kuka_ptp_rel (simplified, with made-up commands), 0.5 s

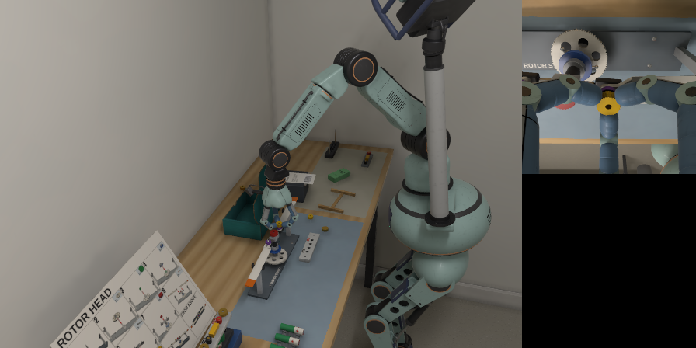R joints -40 31 98 -7 45 165, 377 334 122, -1 0 -100, -51 -86 0, 17, tips 0 -16 132, 13 7 132, -16 9 133. Torso joints 271. Base. Camera -68 1576 1040, 32 -81 -48, -94 -34 -6

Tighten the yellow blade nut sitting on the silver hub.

PTP_REL {A1 -0.12, A2 -0.42, A3 0.42, A4 -0.33, A5 -0.27, A6 -54.78}
GRIP(24.0)
SET_thumb({thumb_x 0.0, thumb_y -4.3, thumb_z 1.4})
SET_index({index_x 3.1, index_y 2.3, index_z 0.8})
SET_middle({middle_x -3.8, middle_y 2.1, middle_z 0.7})
